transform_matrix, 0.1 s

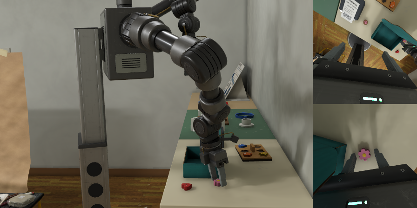R 305 -407 21, 20 4 -98, 19 -98 0, 54. L 315 -30 356, 0 0 -100, 0 -100 0, 110. Base. Camera -132 -1664 534, 17 97 -18, 98 -18 -4
right matrix: 0.963 0.185 0.196 0.305 0.181 -0.983 0.042 -0.407 0.201 -0.005 -0.980 0.021; gripper: 0.054
left matrix: 1.000 0.001 0.000 0.315 0.001 -1.000 0.001 -0.030 0.000 -0.001 -1.000 0.356; gripper: 0.110
base: 0.000 0.000 0.000

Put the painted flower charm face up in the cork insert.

right matrix: 0.963 0.185 0.197 0.306 0.180 -0.983 0.041 -0.408 0.201 -0.004 -0.980 0.020; gripper: 0.014
left matrix: 1.000 0.000 0.000 0.315 0.000 -1.000 0.000 -0.030 0.000 0.000 -1.000 0.356
base: 0.000 0.000 0.001
